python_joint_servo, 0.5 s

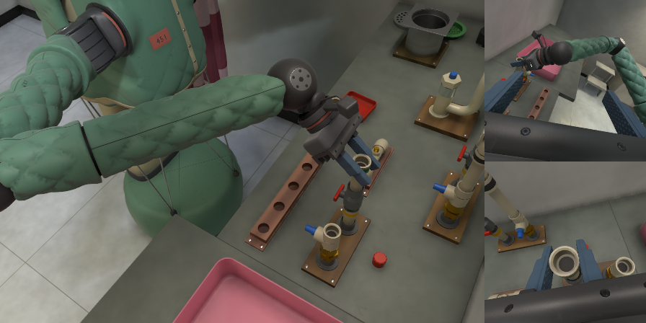R joints 118 53 -108 115 -120 65 71, 845 -243 216, 76 -1 -64, 0 -100 2, 31. L joints 77 40 -36 116 -71 61 6, 644 40 451, 12 -96 -26, -97 -17 19, 110. Torso joints 466. Base. Camera 954 -723 817, -40 49 -77, 83 56 -8
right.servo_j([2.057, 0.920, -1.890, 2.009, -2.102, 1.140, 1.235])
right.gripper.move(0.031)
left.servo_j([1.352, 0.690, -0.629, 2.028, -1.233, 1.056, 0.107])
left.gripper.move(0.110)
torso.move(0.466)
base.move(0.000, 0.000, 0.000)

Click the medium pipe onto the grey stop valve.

right.servo_j([2.058, 0.920, -1.889, 2.013, -2.101, 1.143, 1.236])
right.gripper.move(0.052)
left.servo_j([1.352, 0.691, -0.628, 2.033, -1.234, 1.055, 0.110])
torso.move(0.467)
